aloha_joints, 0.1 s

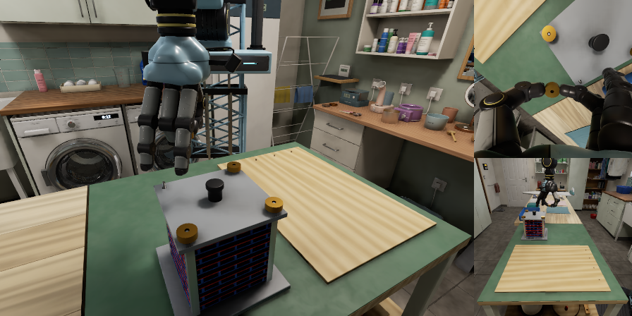R joints 8 41 6 95 -6 46 17, 765 -44 238, -2 0 -100, 96 -28 -1, 22, tips 0 -25 157, 30 99 175, 0 21 160, -30 95 176. Torso joints 702. Base. Camera 1213 17 413, -89 7 -44, 7 100 1
[0.141, 0.709, 0.110, 1.659, -0.100, 0.794, 0.293, 0.15, 0.000, -0.025, 0.157, 0.030, 0.099, 0.175, 0.000, 0.021, 0.160, -0.030, 0.095, 0.176, 0.702, 0.000, 0.000, 0.000]

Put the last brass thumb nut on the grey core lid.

[0.167, 0.791, 0.104, 1.523, -0.102, 0.837, 0.256, 0.05, 0.000, -0.021, 0.155, 0.030, 0.099, 0.175, 0.000, 0.013, 0.156, -0.030, 0.095, 0.176, 0.702, 0.000, 0.000, 0.000]
